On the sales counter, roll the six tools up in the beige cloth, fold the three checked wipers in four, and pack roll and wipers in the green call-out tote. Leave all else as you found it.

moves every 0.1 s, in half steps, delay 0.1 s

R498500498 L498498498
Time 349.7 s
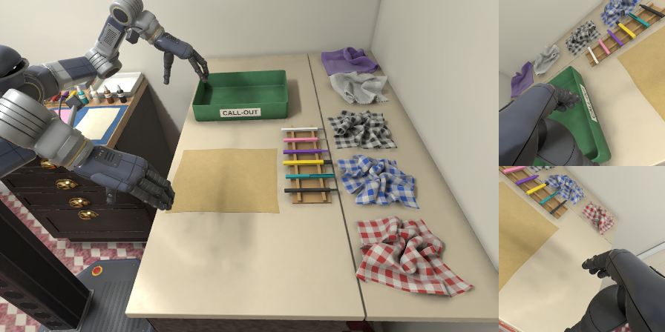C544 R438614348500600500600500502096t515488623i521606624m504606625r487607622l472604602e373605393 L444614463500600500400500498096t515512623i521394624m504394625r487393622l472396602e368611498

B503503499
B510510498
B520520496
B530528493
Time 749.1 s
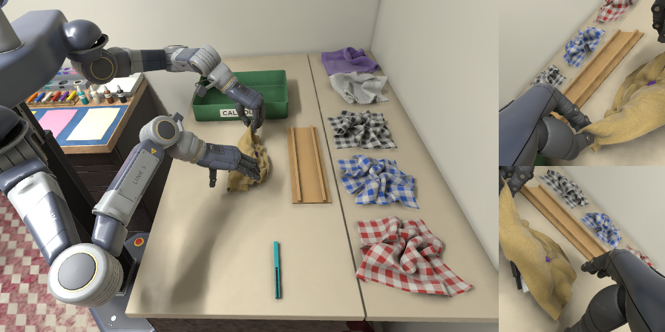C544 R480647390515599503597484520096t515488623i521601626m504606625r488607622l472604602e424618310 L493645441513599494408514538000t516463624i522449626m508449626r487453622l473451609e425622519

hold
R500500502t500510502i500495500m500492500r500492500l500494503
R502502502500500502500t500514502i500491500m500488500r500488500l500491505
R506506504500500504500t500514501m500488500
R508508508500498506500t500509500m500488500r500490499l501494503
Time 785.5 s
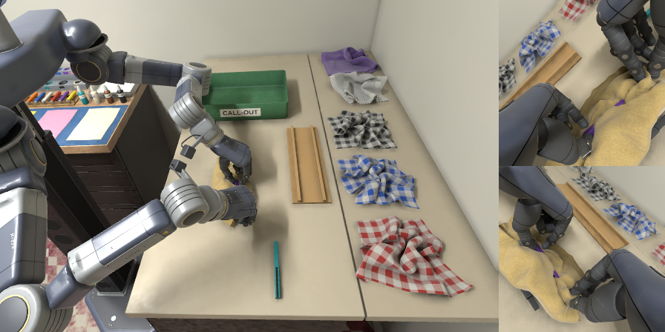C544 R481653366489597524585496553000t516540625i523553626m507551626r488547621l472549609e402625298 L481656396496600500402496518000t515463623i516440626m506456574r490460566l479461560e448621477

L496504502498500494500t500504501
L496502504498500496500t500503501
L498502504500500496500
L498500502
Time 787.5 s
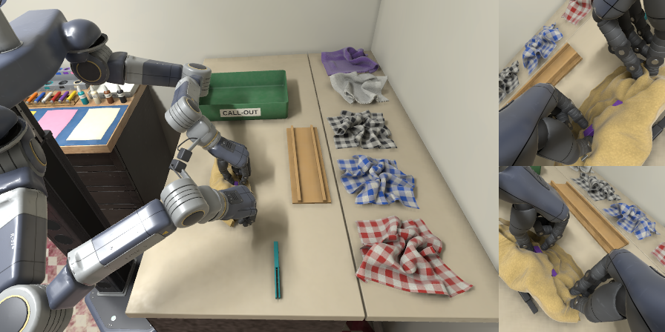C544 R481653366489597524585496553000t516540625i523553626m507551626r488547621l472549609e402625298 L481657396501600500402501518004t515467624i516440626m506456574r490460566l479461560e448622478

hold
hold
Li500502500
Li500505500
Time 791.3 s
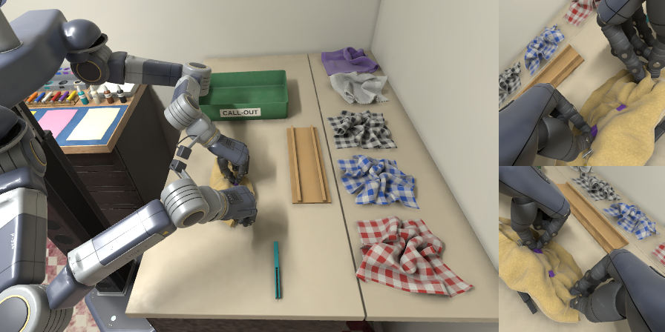C544 R481653366489597524585496553000t516540625i523553626m507551626r488547621l472549609e402625298 L481655396501600500402501518000t515461624i517451625m506456565r490458558l479459552e448621478

L498488506t501494498i500507498
L498490508t501493498i501508497m500500501
L500492512t502491497i502509496m500500499r500500499
L499494514t502490497i502511496m500500498l500500499
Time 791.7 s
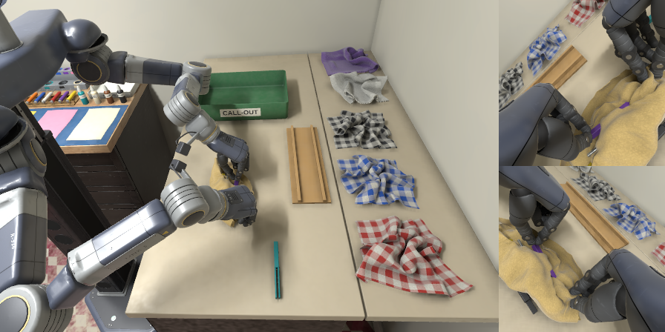C544 R481653366489597524585496553000t516540625i523553626m507551626r488547621l472549609e402625298 L481653397501600500402501518000t514461624i517451625m506456568r490459561l479459554e448621479

L500496510t502489496i502511495r499499498
Lt502488496i502513495m500500498l500500499
Lt502487495i502514494r500499498l500500499
hold
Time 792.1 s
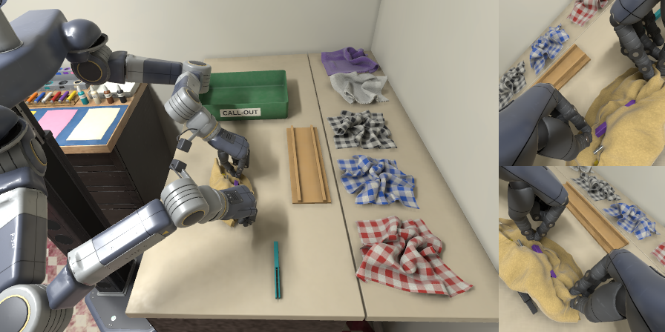C544 R481653366489597524585496553000t516540625i523553626m507551626r488547621l472549609e402625298 L481653399501600500402501518000t514461624i518451625m506456566r490458559l478459553e448621480

Lt501494498i498506497m500500502r500501501l501500501
Lt501503500i497494500m500500506r500502504l501501504
Lt501508501i497485501m500500506r500502507l500501504
Li498487501m500500506r500501506l500501502
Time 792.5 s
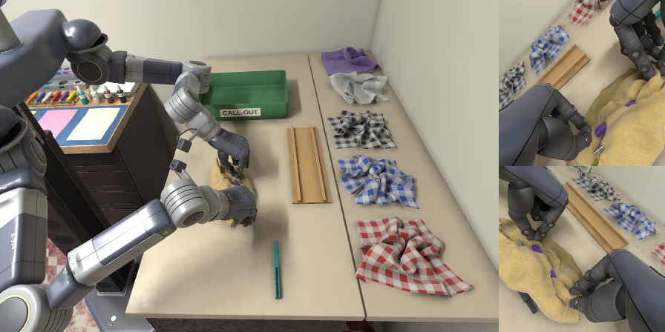C544 R481653366489597524585496553000t516540625i523553626m507551626r488547621l472549609e402625298 L481653399501600500402501518000t514461623i517450625m506456568r490459560l479460554e448621480

Lm500500502r500500504l500500502
Li499497500m500500502
Lm500500502l500500502
Ll500500502
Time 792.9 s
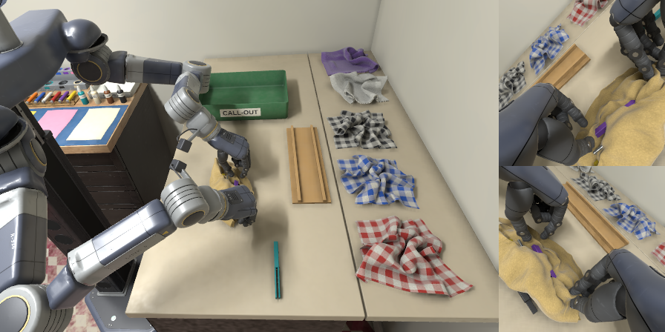C544 R481653366489597524585496553000t516540625i523553626m507551626r488547621l472549609e402625298 L481653399501600500402501518006t515468624i515438625m506456574r490460566l478460558e448621480

Lm500500501
hold
Ll501501501
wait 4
Rt504540478i496475488r500501500
Rt503528486i497485493m498493495r499505501l500504500
Rt500506496i498501499m498504498r500508500l499511501
Rt499492499i498506498m498512499r500511500l499514501
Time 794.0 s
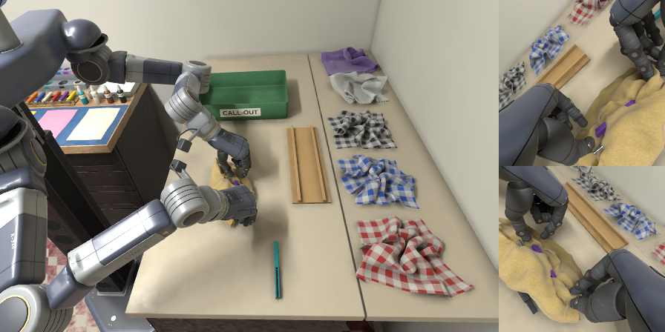C544 R481653366489597524585496553000t516540625i522554627m506552626r487549622l472551609e402625298 L481653399501600500402501518007t515468624i515438625m506456575r490460566l479461560e448621480

Rt500489500i499510499m499512500r500514501l500510500
Rt500487501i499510499m499510501r500509500l501505499
Rt500494501i500506500m499503500r500506500l501504499
Rt500499500i500501500
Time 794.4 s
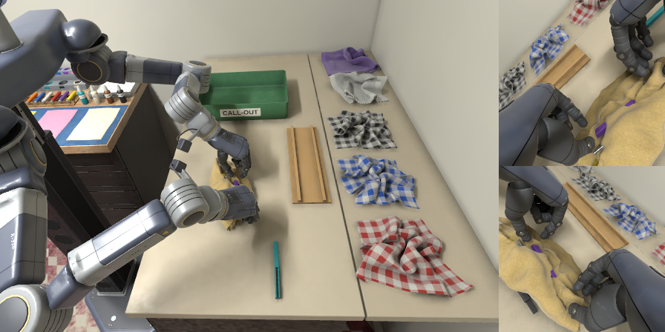C544 R481653366489597524585496553021t515529624i521565625m504565625r487563622l472564609e402625298 L481653399501600500402501518007t515468624i515438625m506456575r490460566l479461560e448621480

hold
Ri500499500m500499500
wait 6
R498494502t500497500i500503500m500503500r500503500l500503500 L498496502
R498490500 L498490504
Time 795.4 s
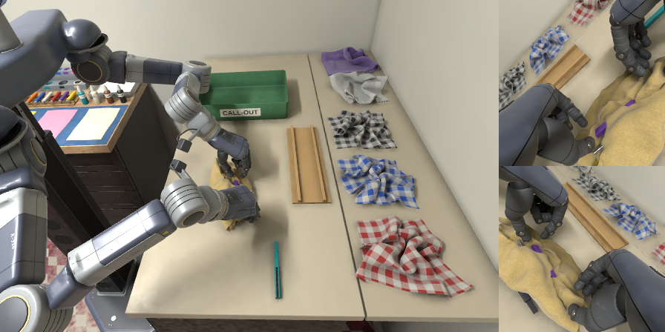C544 R481653366489597524585496553019t515530624i521564625m504564625r487564622l472566609e402625298 L481653399501600500402501518007t515468624i515438625m506456575r490460566l479461560e448621480

R498484500i500502500 L498484504500502500500
R498480500 L498480506500504500500
R498476500498502500500 L498476512500504500500
R500476498496506498500 L499476518500504500500
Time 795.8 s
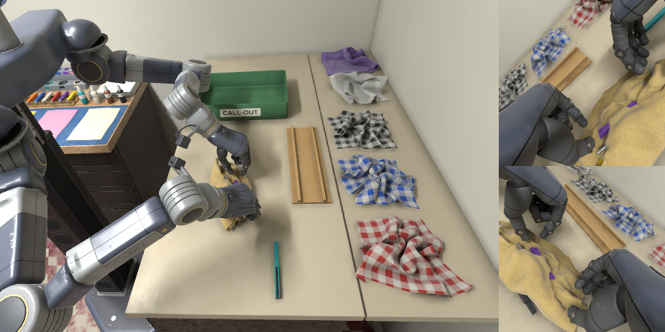C544 R481650365489597524585496553024t515527624i521566625m504566625r487567622l472569609e403624297 L481650399501600500402501520007t515468624i515438625m506456575r490460566l479461560e448619481

R502478498494510496500 L499478526500504500500
R504480498492512496500 L497480532498504498500
R506484498490516496500 L496484540498504498500
R508486498488518496500 L498488546500504498500e486498544
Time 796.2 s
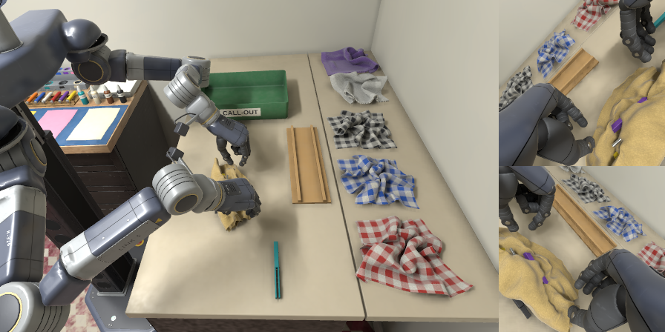C544 R482646364493598520588497547025t515527624i521566625m504566625r487567622l472569609e404620296 L481645404501600500403501523007t515468624i515438625m506456575r490460566l479461560e447618486

R508488498486518493500 L498490548500506498500e484498547
R506488498486518493500e512472498 L498490548500506498500e482502547
R506488498488518494500e512474498 L498490548498504498500
R508488498488516494500e516476503 L496490546498504496500
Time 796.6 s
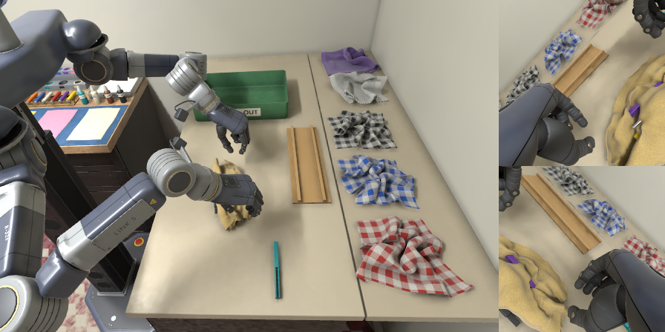C544 R485643363500599510594496533025t515527624i521566625m504566625r487567622l472569609e406613296 L481643416503600499404503527007t515468624i515438625m506456575r490460566l479461560e442619499

R506490498488514496500e518480505 L496492540
R504492500490512496500e516482505 L497494534500502498500
R504494500494508496500 L497494524500502500500
R502496500496506498500 L499496514500502500500
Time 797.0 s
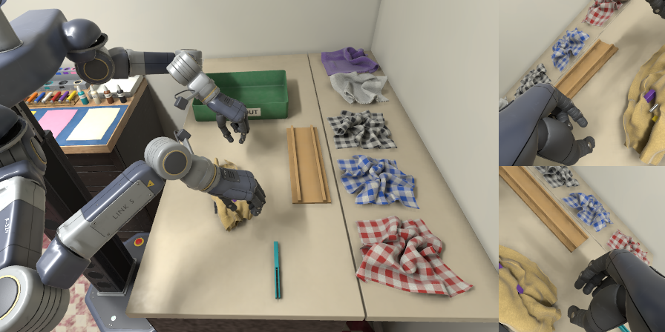C544 R486641363504600503597495524025t515527624i521566625m504566625r487567622l472569609e409610296 L481641423505600498404505529007t515468624i515438625m506456575r490460566l479461560e438620504

L500498506
hold
hold
Lt500502500i500498500
L498498502t500511502i500487502m500501510r500501505l500500501
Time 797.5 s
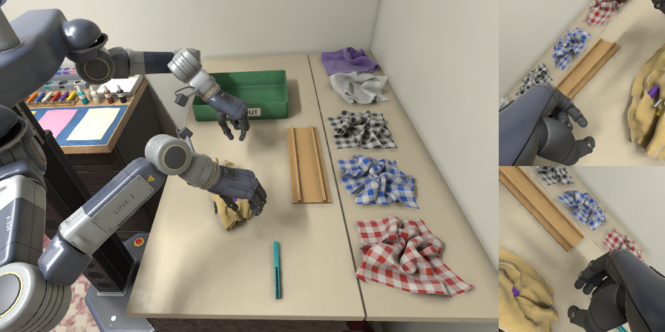C544 R487641362505600501597495522025t515527624i521566625m504566625r487567622l472569609e410609296 L481641425505600498405505530007t515469624i515438625m506456575r490460566l479461560e437620506

Lt500526502i502472502m498486534r499499525l501502514
Lt500535500i502467500m497456548r496474550l499490538
Lt500534497i505470497m497442539r496447551l494458547
Li505481496m500457518r498436530l491438530
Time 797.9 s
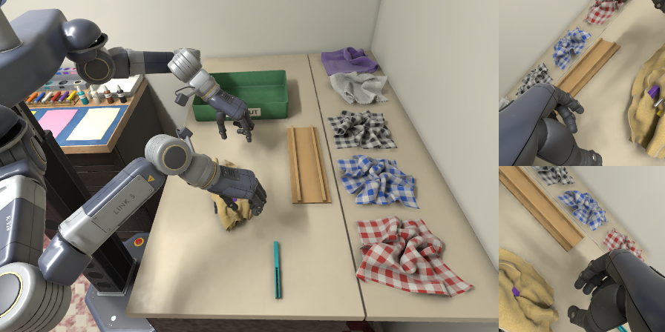C544 R487641362505600501597495522025t515527624i521566625m504566625r487567622l472569609e410609296 L481641425505600498405505530061t515497626i517408627m504433617r489451604l479461586e437620506

Lm501477502l494447507
Lm501489499r501482498l499474495
Li500499500r501493499l500488494
hold
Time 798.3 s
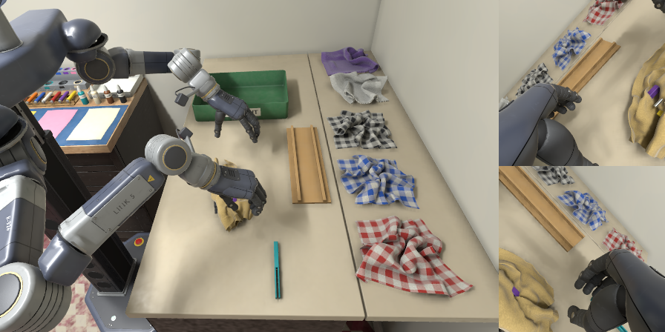C544 R487641362505600501597495522025t515527624i521566625m504566625r487567622l472569609e410609296 L481641425505600498405505530096t515512623i521394624m504397625r487397622l472401605e437620506

hold
hold
Rt500503500i500499500m500499500r500497500l500497500 L496500500t500487501i500508501m500509500r500508500l500508504
R498500502t501515496i500493498m501496499 L496500498500498500500t500483501i500512501m500513500r500512500l500510505
R500502504502498502500t500504500i500499500m500499500 L494502496500494500500t500485501i500512501m500512500l500510505
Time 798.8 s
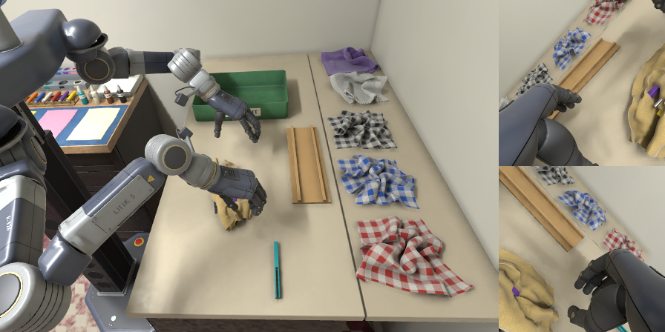C544 R487641362505600501597495522023t515528624i521566625m504566625r487566622l472567609e410609296 L481641425505600498405505529092t515506624i521399625m504399625r488398622l472401605e438620506

R500504504504496502500t501515496i500493498m500496499 L494504496500492502500t500488500i500512500m500512500r500511500l500511503
R502504506504496502500t500494502i500501501m500499501 L494506494500490502500t500486500i500512500m500512500r500511500l500511501
R502506506504496502500t501504499i500498500m500498500 L492506492500488502500t500486500i500511500m500512500r500511500l500513500
R502506506504494502500t499491503i500503502m500501501 L492506490500488502500t500488500i500512500m500512500r500511500l500511500
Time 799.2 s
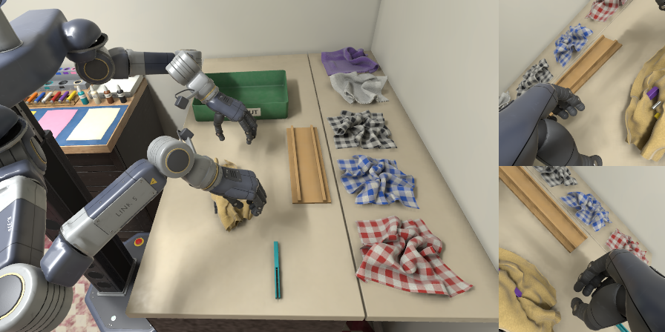C544 R487642363504600503597496524007t516539622i521560624m504563625r487564622l472566609e410610297 L480642424504600498403504524064t515491624i521413625m504412625r488410622l472414609e439620504

R500506506504494502500i500502501 L492506490500488502500t500491500i500512500m500512500r500512500l500512500
R502504508504494502500 L490506492502488502500t500492500i500512500m500512500r500512500l500506500
R502504508504494502500 L492504492502488502500t500502500i500502500m500501500l500502500
R502506506504494502500t500499500 L492504492500488502500t501491498i500505499m500502499r500508500l500502500
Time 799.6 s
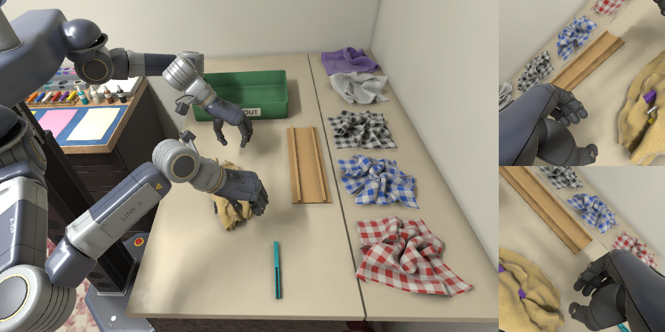C544 R488643365501600507596497529018t515531625i521563626m504564626r487564622l472566609e410612298 L478644421502600500401502513033t515477624i521429626m504429625r488426622l472428609e442620498

R502506506502496502500 L492506492500488502500t500499500i500504500m500503500r500504500l500503500
R502506508504496502500 L492506492500488502500t500497500r500504500
R502506508504494502500 L492506492500490502500t500499501
R502504506504494502500 L492506492500490502500t501492499i500504499
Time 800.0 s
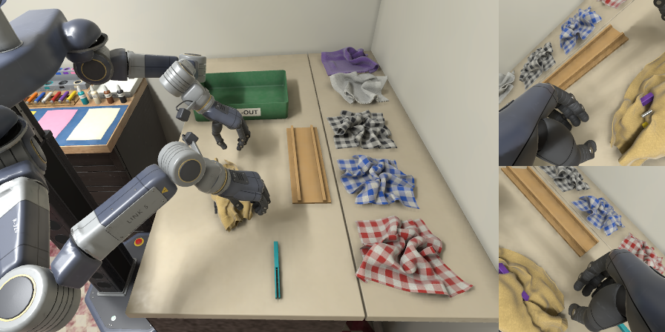C544 R489645366499600509595498532018t515530625i521563626m504564626r487564622l472566609e411614298 L477645419501600499400501505028t515474624i521432625m504431625r488432622l472431609e443620495

R502504506504496502500 L492506492500488502500t502478494i500511497m500505499
R502506506504496502500 L492506492500488502500t500495499i500503500m500502500
R502506508504494502500 L492506492500488504500t499506501i500497501e509496482
R502506508504494502500 L492508492500488504500
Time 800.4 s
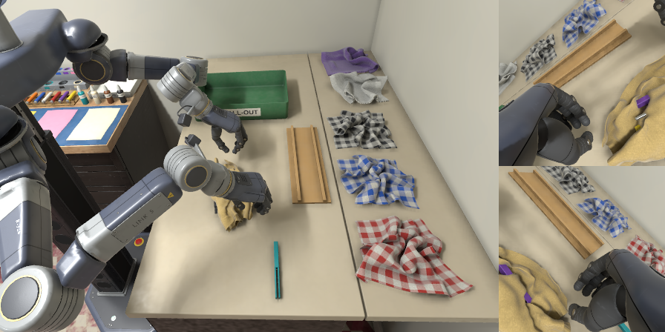C544 R490647368496599513593499536018t515530625i521564626m504564626r487564622l472566609e412616299 L476647417499600499400499495010t516462622i521439624m504435625r488433622l472431609e445621490

R502506506502496502500 L492508494502490502500
R500508506502496502500 L492508496502492500500
R498510506 L494510496500494500500
R498512504 L496514496
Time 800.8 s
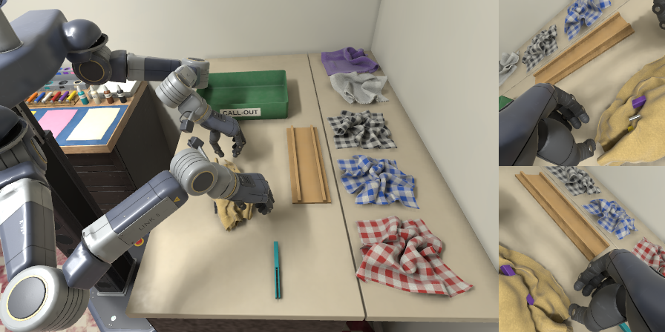C544 R490649369494599514592500539018t515530625i521564626m504564626r487564622l472566609e412617300 L474649415497600500401497488023t515472624i521434625m504434625r488433622l472431609e446621487

R500514502500500500500 L498516498
R500516502e500500500 L498516500
R498516504e498504500 L498516500
R498514502500500500500e498510502 L498516500
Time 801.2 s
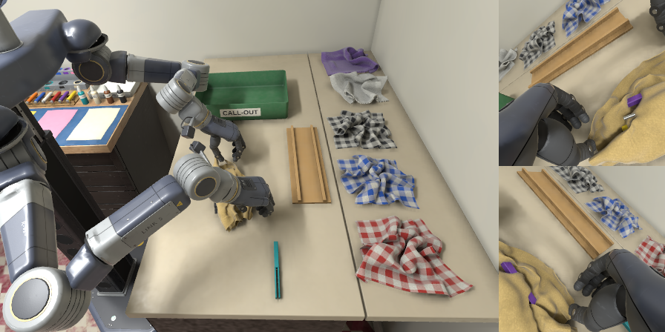C544 R490652369494599514592500540018t515530625i521564626m504564626r487564622l472566609e412618300 L474652415497600500401497487024t515472624i521434625m504434625r488433622l472431609e445623487

R498514502e500510504 L498514500
R498514502e500506502 L498512500
R498512502 L498512500
R498508502 L498508500
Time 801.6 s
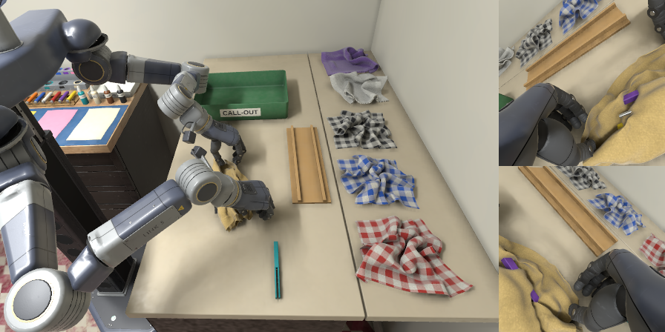C544 R490655370494599515592500540018t515530625i521564626m504564626r487564622l472566609e412620300 L474655414497600500401497487024t515472624i521434625m504434625r488433622l472431609e445625487

L498504500
R498500502
hold
hold
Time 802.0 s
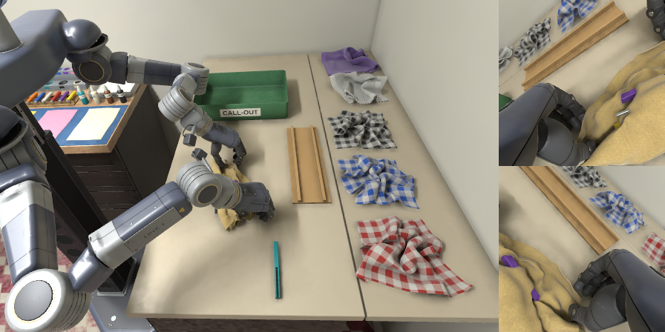C544 R490657370494599515592500540018t515530625i521564626m504564626r487564622l472566609e411620301 L474657414497600500401497487024t515472624i521434625m504434625r488433622l472431609e444625487

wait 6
Rt500506500i500494500m500494500r500495500l501495500 Lt500496500i500505500m500505500r500506500l501505500
hold
Rt500506500i500494500m500494500r500495500l500495500 Li500505500r500506500l500505500
Rt500506500i500493500m500494500r500494500l500495500 Lt500497500i500506500m500505500r500506500l500505500
Rt500506500i500494500m500494500r500495500l500495500 Lt500497500i500505500m500505500r500506500l500505500
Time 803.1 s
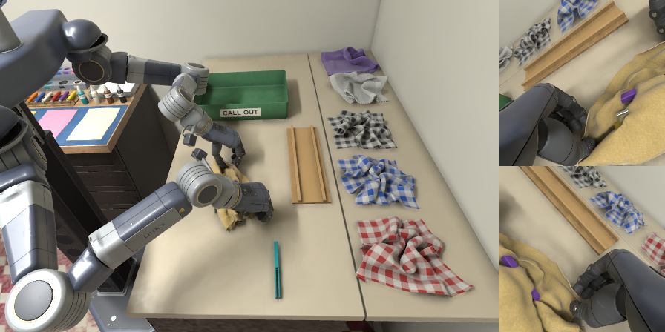C544 R490657370494599515592500540008t515536625i521558626m504558626r487559622l473561609e411620301 L474657414497600500401497487016t515469624i521438626m504439625r488439622l473436609e444625487

Rt500506499i500493499m500494499r500494500l500495500 Lt500497500i500506500m500505500r500506500l500505500
Rt500507499i500493498m500494499r500494500l500495500 Lt500497500i500506500m500505500r500506499l500505500
Ri500493498m500494499r500494500l500495500 Lt500497500i500506500m500505500r500506499l500505500
Rt500504500r500494500l500495500 Lt500496500i500506499m500505500r500506500l500505500
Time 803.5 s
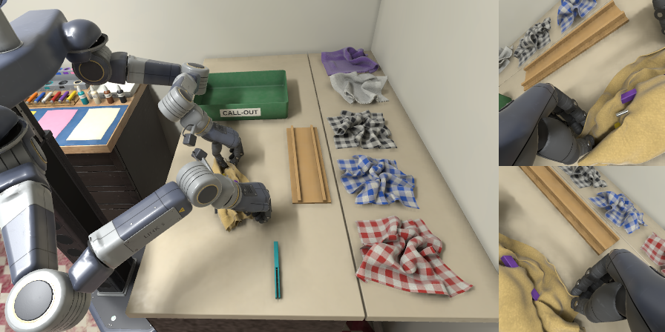C544 R490657370494599515592500540000t515540625i521553626m504552626r487553622l472555609e411620301 L474657414497600500401497487006t515466624i521445626m504444625r488446622l472442609e444625487

Rt502516494i499491497m501496498l500495500 Li500507499m500505500l500505500
Rt504531486i498483493m501492495 Lt500496500m500505500r500504500l500505500
Rt506542476i497477489m501489493 Lt500495500m500505500l500505500
Lt500494500
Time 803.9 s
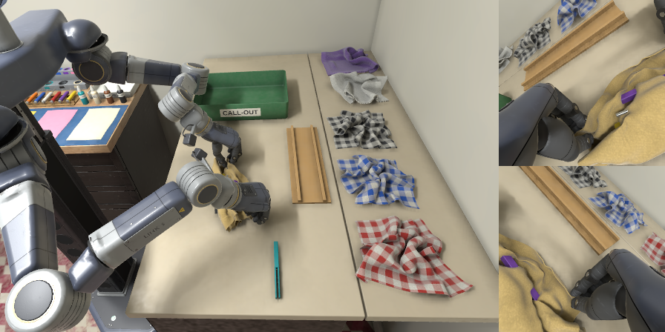C544 R490657370494599515592500540000t514541625i520551626m504550625r487547622l472549609e411620301 L474657414497600500401497487000t515463625i521450625m504450626r488452622l472449609e444625487

Lt500493500
Rt506537478 Lt501491497i499504499m500504498
Lt503476490i498512495m501508496
Lt505463480i497520490m501512493
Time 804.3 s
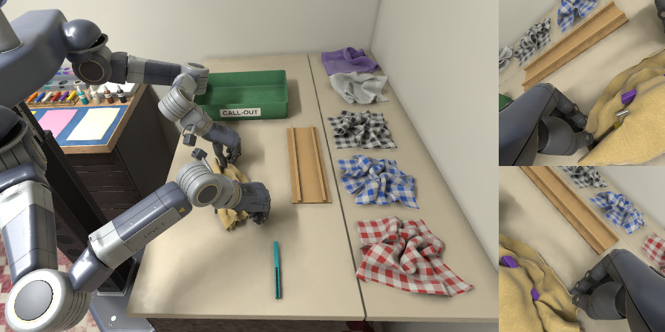C544 R490657370494599515592500540000t514546624i522552626m504545623r487547622l472549609e411620301 L474657414497600500401497487000t514462626i521450626m504452627r488453621l472451609e444625487

Rt506535479m501494497 Lt506459477i498522488m501512492
Li498522489
hold
R498500502 Lt506462478
